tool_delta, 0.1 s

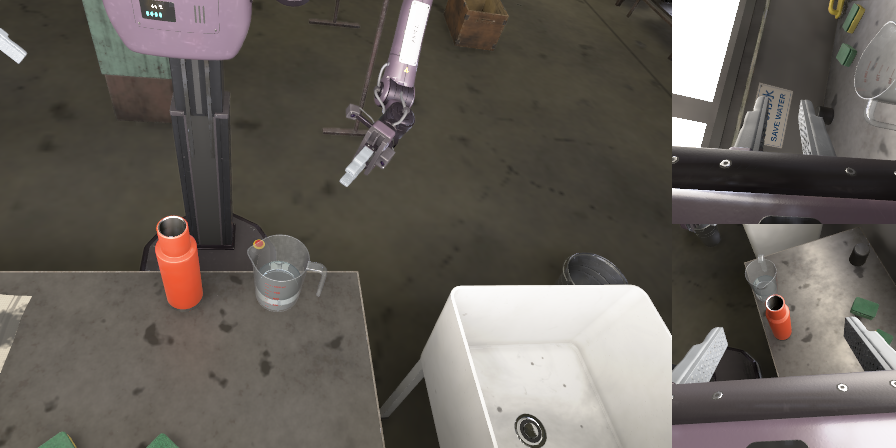R -390 403 523, 73 68 -10, -15 1 -99, 110. L 127 644 668, -52 5 -85, -14 98 14, 28. Camera 944, 12 76 64, 99 -15 0

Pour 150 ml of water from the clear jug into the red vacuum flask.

R500500500500500500500 L495524506502493482500
